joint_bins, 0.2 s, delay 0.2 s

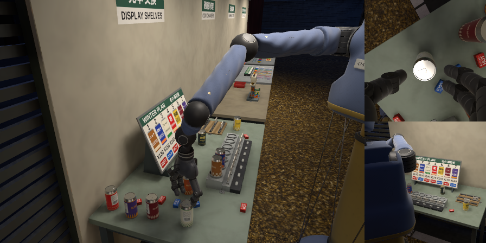R joints 92 3 -129 51 -60 25 -142, 989 -42 141, 0 0 -100, 28 -96 0, 64, tips 0 -44 176, 15 42 178, -15 42 178. Torso joints 920. Base. Camera 1284 726 797, -32 -87 -38, -94 35 -1

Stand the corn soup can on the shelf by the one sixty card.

128 128 128 128 128 128 128 108 128 128 128 128 128 128 128 128 128 128 128 128 128
